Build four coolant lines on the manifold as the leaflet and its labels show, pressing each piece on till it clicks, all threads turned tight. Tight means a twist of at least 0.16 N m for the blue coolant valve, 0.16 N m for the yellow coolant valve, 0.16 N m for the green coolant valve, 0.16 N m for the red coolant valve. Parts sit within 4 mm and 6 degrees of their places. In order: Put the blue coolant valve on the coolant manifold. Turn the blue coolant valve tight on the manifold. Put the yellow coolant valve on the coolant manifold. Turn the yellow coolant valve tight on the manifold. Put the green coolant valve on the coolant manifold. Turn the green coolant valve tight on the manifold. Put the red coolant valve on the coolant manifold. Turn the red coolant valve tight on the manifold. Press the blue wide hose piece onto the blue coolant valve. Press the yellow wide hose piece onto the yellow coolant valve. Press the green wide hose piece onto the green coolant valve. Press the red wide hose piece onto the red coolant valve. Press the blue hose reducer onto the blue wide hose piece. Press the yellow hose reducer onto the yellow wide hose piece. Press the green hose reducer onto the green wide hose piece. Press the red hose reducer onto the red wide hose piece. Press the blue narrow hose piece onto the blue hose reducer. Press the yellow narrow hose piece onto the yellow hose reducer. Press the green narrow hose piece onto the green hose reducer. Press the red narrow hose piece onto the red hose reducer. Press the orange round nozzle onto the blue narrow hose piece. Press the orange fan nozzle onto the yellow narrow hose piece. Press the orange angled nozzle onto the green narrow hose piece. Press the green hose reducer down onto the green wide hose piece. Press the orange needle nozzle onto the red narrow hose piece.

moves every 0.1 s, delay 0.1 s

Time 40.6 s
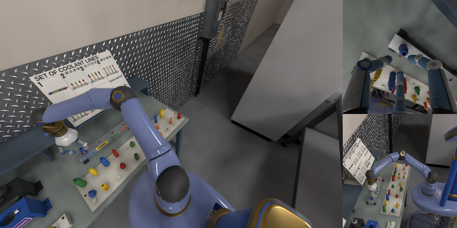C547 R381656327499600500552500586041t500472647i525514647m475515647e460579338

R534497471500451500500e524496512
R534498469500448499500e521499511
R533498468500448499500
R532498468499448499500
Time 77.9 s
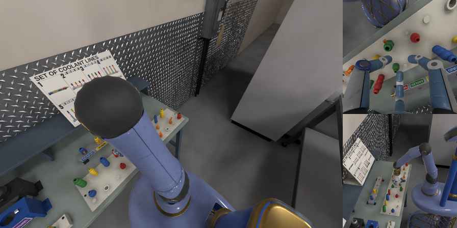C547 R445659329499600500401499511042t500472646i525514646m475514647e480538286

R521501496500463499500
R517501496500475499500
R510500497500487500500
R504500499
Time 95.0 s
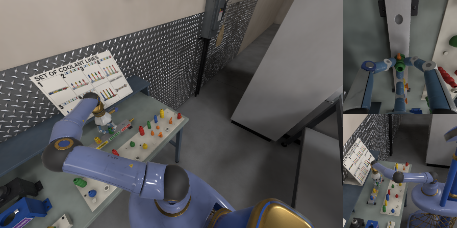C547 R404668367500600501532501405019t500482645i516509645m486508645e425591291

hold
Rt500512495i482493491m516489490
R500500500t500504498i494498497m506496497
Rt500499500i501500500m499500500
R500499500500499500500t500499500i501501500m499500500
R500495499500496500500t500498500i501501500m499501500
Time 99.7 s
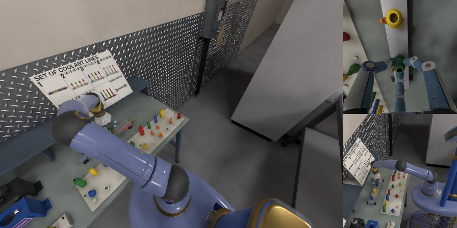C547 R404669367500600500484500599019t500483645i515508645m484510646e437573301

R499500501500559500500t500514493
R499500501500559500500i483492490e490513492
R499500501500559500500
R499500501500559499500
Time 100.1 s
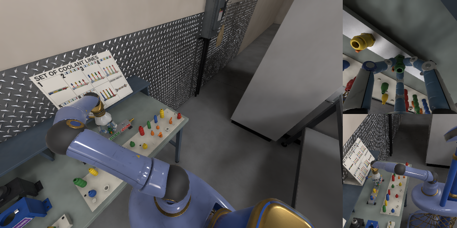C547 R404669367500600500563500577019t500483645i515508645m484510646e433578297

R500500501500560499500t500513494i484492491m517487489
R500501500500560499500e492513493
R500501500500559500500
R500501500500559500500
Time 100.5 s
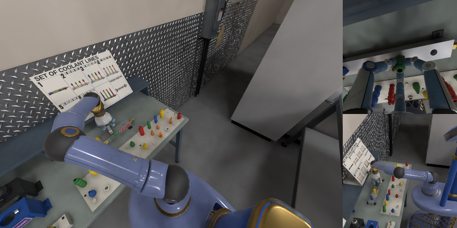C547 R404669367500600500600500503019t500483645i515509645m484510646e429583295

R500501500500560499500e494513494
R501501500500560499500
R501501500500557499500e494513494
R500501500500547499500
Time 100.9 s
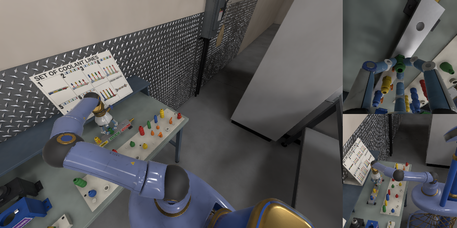C547 R404669368500600500568500427019t500483645i515508645m484510646e427588292

R500501500500534499500
R500500500500519500500m515486490
hold
hold
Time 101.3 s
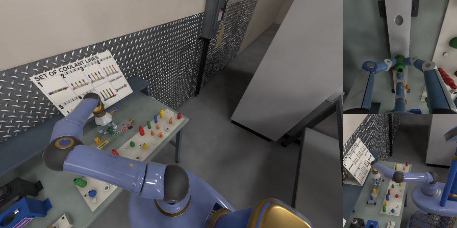C547 R404669367500600500533500405019t500483646i515508645m484510645e426591291

hold
Rt500506497i491496496m508493495
R500500500t500501500i499500500m501500500
Rt500499500i501500500m499500500
R500499500t500499500i501501500m499501500
R499494499500496500500t500498500i501501500m498501500
R498488498500491500500t500498500i502501500m498501500
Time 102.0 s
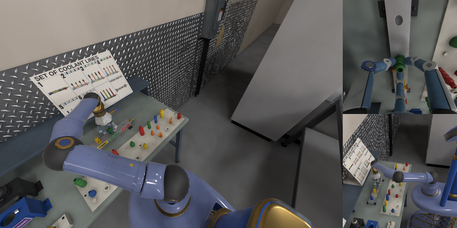C547 R405668367500600500533500406024t500481646i517509646m482511646e426590291

R499488498500483500500t500497499i502501499
R500493500500474500500t500499499e502495501
R500497501500461500500t500498500i502501500m499500500e503494503
R500499500500450500500t500498501i502501501m498500500
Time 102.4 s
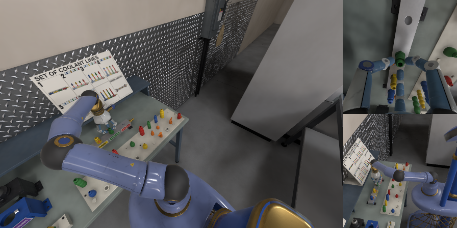C547 R404665367500600500560500420028t500478645i519511645m481512646e427587291

R501499500500445501500t500497501i502501501e506488504
R501499500500443501500
R500500500500443501500i501501501
R500499500500443500500e506489505
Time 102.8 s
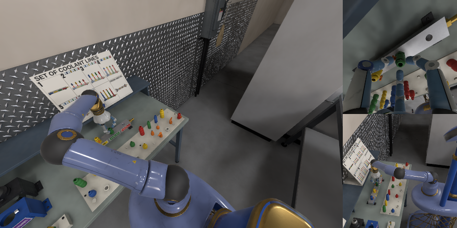C547 R404664367500600500599500485032t500475646i521512646m479512646e429583293

R500499500500443500500
R500500500500443501500
R500500500500443501500e508489506
R501499500500444501500
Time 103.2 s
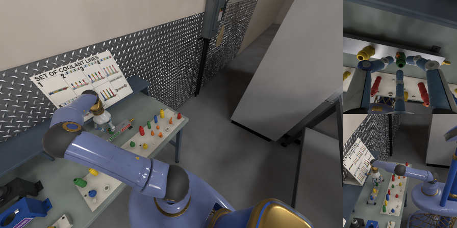C547 R404665367500600500578500562033t500475646i522512647m479512646e432578295

R500499500500443500500
R501499501500444500500e508490507
R500499501500443501500
R500500500500444501500
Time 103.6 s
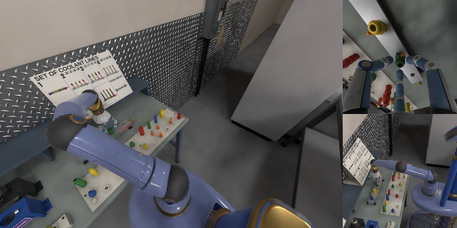C547 R404665367500600500509500600033t500475646i522512647m479512646e436574298

R500500500500443501500
R500499500500443500500e509492508
R500499500500443500500
R500499500500445500500
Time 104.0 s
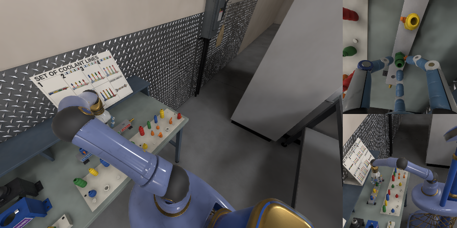C547 R404665367500600500433500574033t500475646i522512647m479512646e440569302

R501501500500452501500
R500503500500458501500t500502500i498499500m501499500
R500509500500472500500t500504500i496498500m503498500e501502505
R500512500500485500500t500504500i496498500
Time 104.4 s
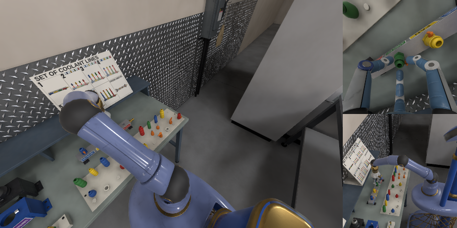C547 R404666367500600500402500518032t500476646i521512647m479512646e444567306

R500509500500493500500t500504500i496498500m504498500
Rt500504500i496497500m504498500
Rt500499500i496498500
Rt500504498i494496497m505497498
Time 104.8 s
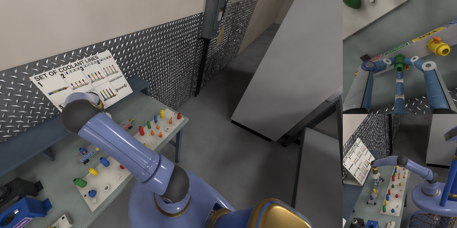C547 R404669367500600500400500508023t500480647i516510647m483510647e443568307

Rt500515492i481489488m518490489
Rt500525486i471483478m529484479
R500500500500502500500t500526485i469482476m531482476
R500499500500512500500t500526485i469482475m531482476
R500499500500524500500m531481475
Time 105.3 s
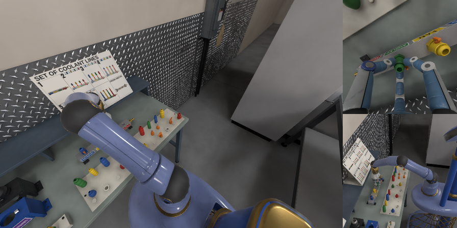C547 R404669367500600500400500509019t500482645i514509646m485509645e443568307

R500499500500538500500i468482474
R499500499500549500500
R499500499500553499500e488510488
R499500499500554499500
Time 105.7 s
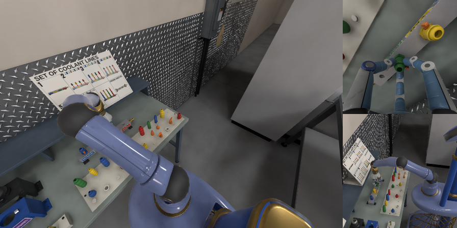C547 R404669367500600500417500556019t500482645i515508645m485509645e441569305

R499500499500554500500
R499500499500555500500
R499500499500554500500e490511490
R499500499500554500500
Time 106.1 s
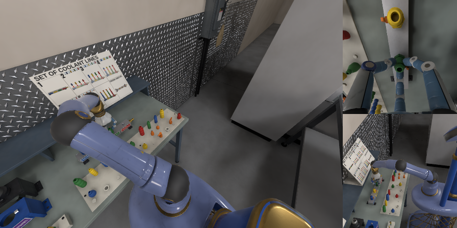C547 R404669367500600500481500598018t500482645i515508645m485509645e437573301

R499500499500554500500
R499500499500555499500
R499500499500554499500e490513492
R499500499500554500500i468482475m530480475
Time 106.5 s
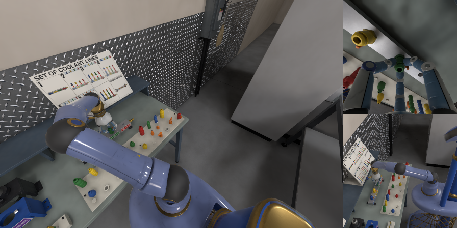C547 R404669367500600500556500583018t500483645i515508645m485509645e433577297

R499500500500554500500
R499500500500554500500
R499501499500555499500e492513494
R499501499500555500500
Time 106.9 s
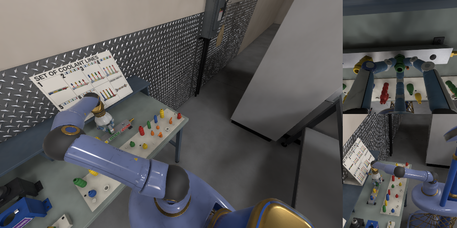C547 R404669367500600500595500530018t500483645i515508645m485509645e430582294

R499501499500554500500i468483476m529479476e493513495
R499501499499554500500
R499501500499548499500
R499501500500542499500e495511498
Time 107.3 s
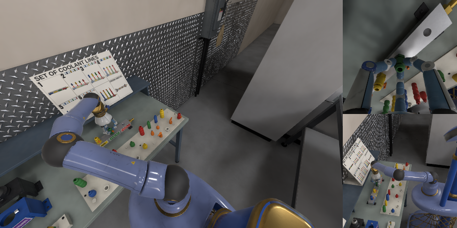C547 R404669367500600500584500446018t500483645i516508646m486510645e427587292

R499501500500535500500t500524486i466486475m525477477
R500501500500528500500i464488475m522476478
R501501501499522500500t500523487i463491476m519475480
R501500501499517500500
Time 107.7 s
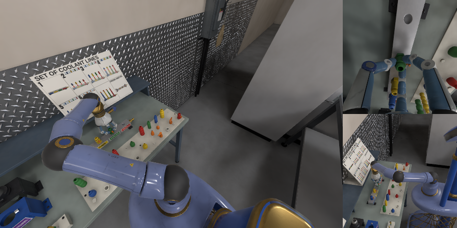C547 R404669367500600501547501412019t500483645i519504646m491512644e426590291

R501500501500510500500i462493476m518474480
hold
Rt501523487i461495476m516472480
hold
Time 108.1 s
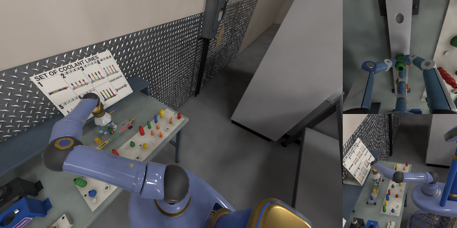C547 R404669367500600501533501406019t500483645i519503646m492512644e426590291

Rt501517491i468493482m515478485
R500500499t500506497i489498496m505493496
Rt500499500i500500501m499500500
R500500499t500499500i500501500m499501500
Rt500499500i500502500m498501500
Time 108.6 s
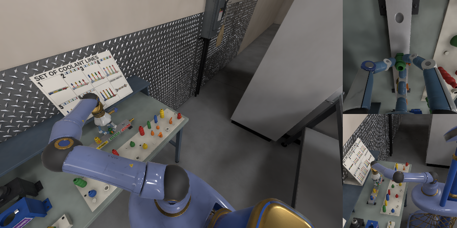C547 R404669367500600501533501406022t500481645i522503646m491513645e426590290

Rt500499500i501502500m498501500
R500499500i500502500
R500492500t500492500i505507500m490503501
R502483500500499500500t500490501i504508500m488501502
R508475502500496500500t500492501i502507500m489500502e504489500
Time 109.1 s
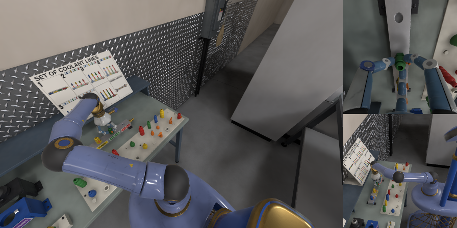C547 R404668367500600500532500405028t500478646i523506646m487515645e426590290

R517473505499491500500t500498500i500505500e506486502
R527480509500479500500m497500500e508483505
R535490512500466500500t500501500m498500500e510481508
R538496513500457500500e512481511
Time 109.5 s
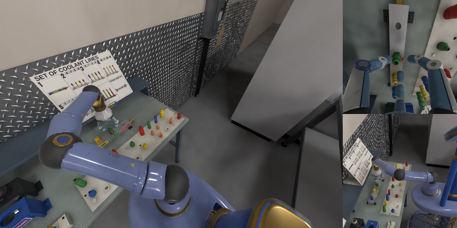C547 R410658369500600500546500411041t500471646i525514646m477515647e428584291

R539499513500452500500e513481513
R539501512500451500500e514481514
R539501513500450500500e516480516
R539501513500450500500e518481517
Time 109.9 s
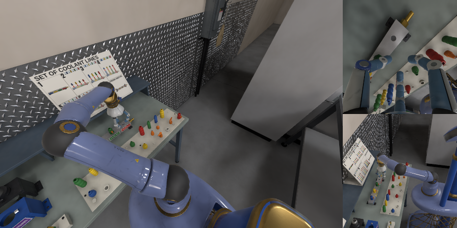C547 R426657374500600500590500457042t500471646i525514646m475515646e434576296

R539500513500451500500e519481517
R539500512501451501500e520482518
R539500513501451501500
R539501513501451500500
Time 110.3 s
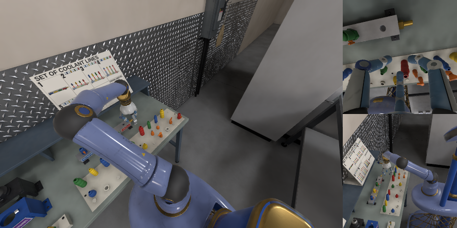C547 R442658379499600500596501527042t500471646i525514646m475515646e442568304

R539500513500451500500
R539500513500451500500
R539500513501450500500
R539501513501451500500e525491518
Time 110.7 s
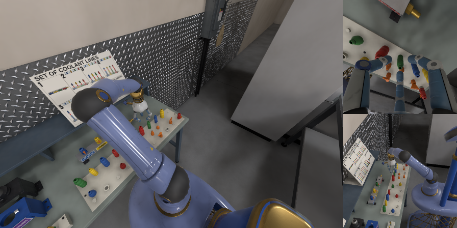C547 R458658385500600500556501583042t500471646i525514646m475515646e453561312

R539500513501451500500
R538500513500451500500
R538500512500451500500
R539501513501451500500
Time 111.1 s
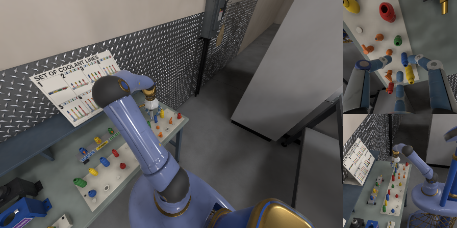C547 R475659390500600500489500599042t500471646i525514646m475515646e464557320

R540501513501451500500
R539500513500451500500e526499516
R539500513500451500500
R539501513501451500500
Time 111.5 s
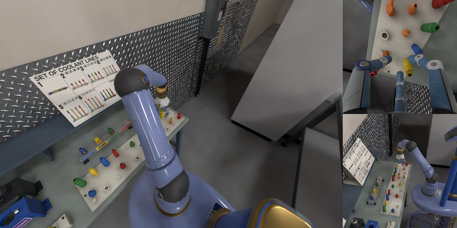C547 R491659396500600500427500568042t500471646i525514646m475515646e477555327

R539501513501452500500
R539500512501451500500
R537500512501454500500
R531500510501464500500
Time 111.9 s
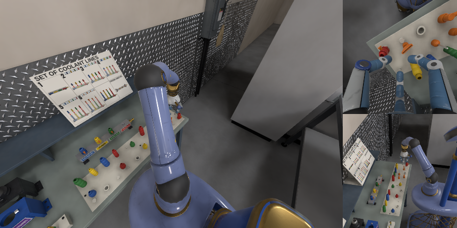C547 R507660401500600500400500505042t500471646i525514646m475515646e489556333

R523501507500475499500
R511500504500487499500
hold
hold
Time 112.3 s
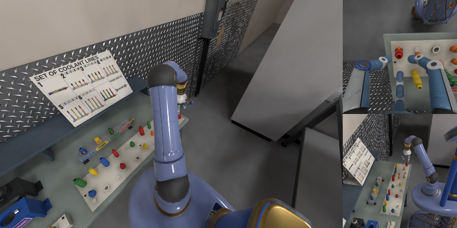C547 R517660404500600499406500466042t500471646i525514646m475515646e497558336

hold
hold
R501506500501500501500
R501514500501499501500t500502500i498499500m502498500
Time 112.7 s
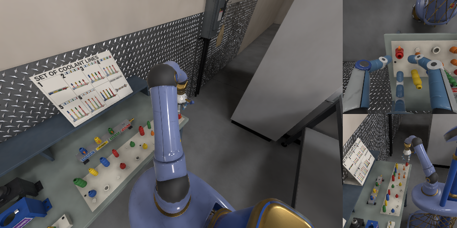C547 R517660404500600500406500466042t500471646i525514646m475515646e497557336

R501524501t500503499i496498499m504497499e498510510
R500529500500499500500t500511496i486492494m514492494
R500525500t500504500i497498500m503498500
R501517500i499500502m501499502
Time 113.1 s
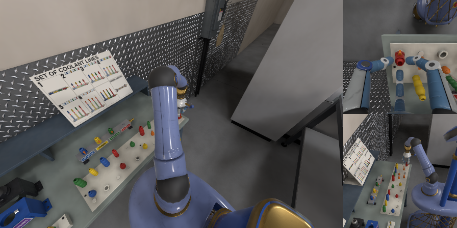C547 R517670404500600500407500464025t500478644i517510644m483510644e497561340

R500509500t500500502i501501503m499501503
Rt500502501i498499501m502499501
Rt500504500i497498500
Rt500504498i494496497m506496497
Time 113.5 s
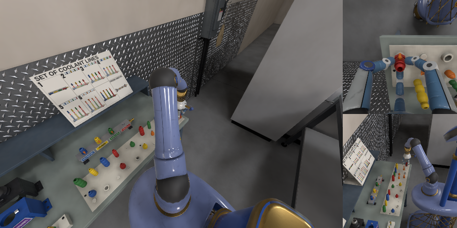C547 R517674404500600500407500464025t500479646i518510647m483510647e497563342

Rt500512494i484491491m516491491
Rt500516491i478487486m522487486
Rt500517492i478487486m522487486
Rt500518490i476486484m524487484
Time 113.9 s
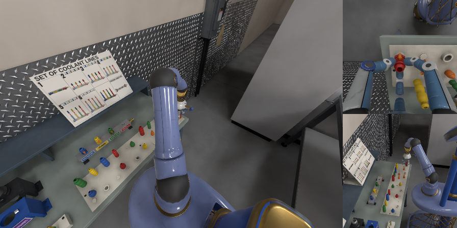C547 R517674404500600500407500464020t500481645i515509645m485508645e497563342

R500498500t500519490m525487484
R500492500m524487484
R500483500
R500469500
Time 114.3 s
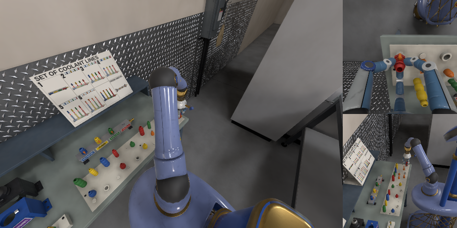C547 R517672404500600500407500464019t500482645i515509645m486508645e497562341

R497457499
R483452496
R466455493
R450468490
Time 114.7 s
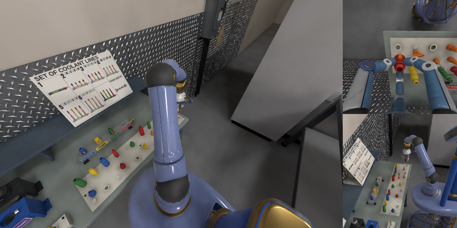C547 R513654404500600501407500464019t500482645i515509645m486508645e496555334

R441480488e476489479
R437490487
R436495488
R437498488
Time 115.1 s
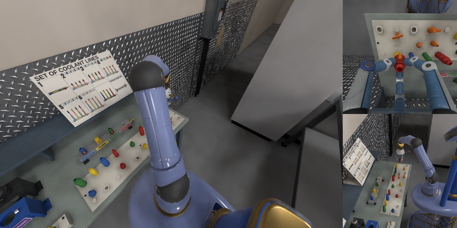C547 R489646399500600501406500465019t500482645i515509645m486508645e487550325

R437500487
R436500487
R436500487
R436500488
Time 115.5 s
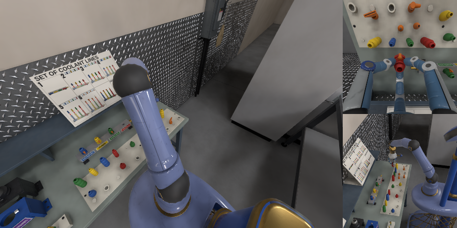C547 R462646393500600501406500465019t500482645i515509645m486508645e478550320

R437500488i477485484
R437501488e472512496
R438502488
R443507488500501500500
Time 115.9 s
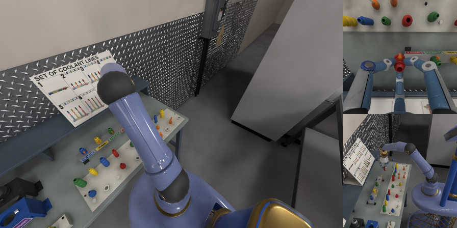C547 R435647388500600501407500464019t500482645i515509645m486508645e468554318

R453513491
R471518494500500501500
R487518498
R498510499
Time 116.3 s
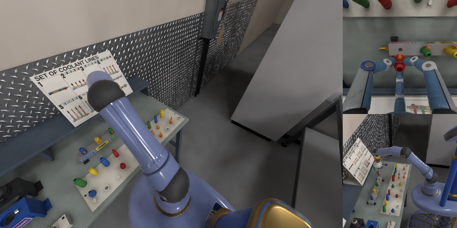C547 R419652384500600500406500465019t500482645i515509645m486508645e459560319

R500503500
hold
hold
hold
R500507500500499500500
